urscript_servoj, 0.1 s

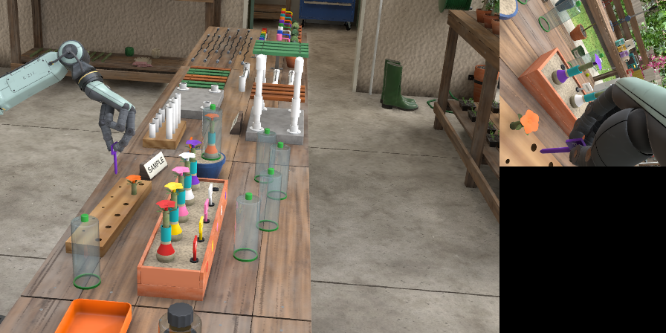R joints -30 -1 119 -38 -85 8, 532 100 178, 12 -45 -88, 99 10 8, 0, tips 19 46 148, 31 66 150, 8 64 150, -13 49 73. Torso joints 743. Base. Camera 1270 -1466 817, -22 90 -37, 97 25 5
servoj([-0.5239, -0.0130, 2.0793, -0.6587, -1.4901, 0.1340])
rq_move(254)
set_thumb([0.019, 0.046, 0.148])
set_index([0.031, 0.066, 0.150])
set_middle([0.008, 0.064, 0.150])
set_ring([-0.013, 0.049, 0.073])
set_torso([0.743])
set_base([0.000, 0.000, 0.0000])

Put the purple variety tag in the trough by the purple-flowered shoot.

servoj([-0.4762, 0.1016, 2.0878, -0.6209, -1.5685, 0.0192])
rq_move(255)
set_thumb([0.020, 0.057, 0.145])
set_index([0.030, 0.062, 0.148])
set_middle([0.007, 0.058, 0.147])
set_ring([-0.013, 0.050, 0.070])
set_base([0.000, 0.000, -0.0001])
